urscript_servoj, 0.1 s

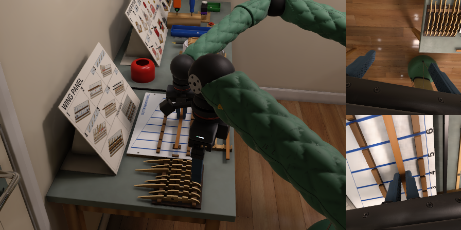R joints 102 20 -109 87 -78 76 -37, 834 33 40, -1 0 -100, -98 -20 1, 11. L joints 143 71 -124 109 109 -100 34, 643 504 314, 0 0 -100, 0 -100 0, 110. Torso joints 502. Camera 535 1076 878, 24 -75 -61, -95 -32 2
servoj([1.7720, 0.3466, -1.8997, 1.5261, -1.3629, 1.3191, -0.6543]) # right
rq_move(230) # right
servoj([2.4943, 1.2470, -2.1720, 1.8992, 1.9079, -1.7524, 0.5979]) # left
rq_move(0) # left
set_torso([0.502])

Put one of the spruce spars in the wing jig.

servoj([1.7597, 0.3428, -1.9049, 1.5227, -1.3763, 1.3069, -0.6521]) # right
rq_move(255) # right
servoj([2.4939, 1.2472, -2.1722, 1.8986, 1.9079, -1.7521, 0.5971]) # left
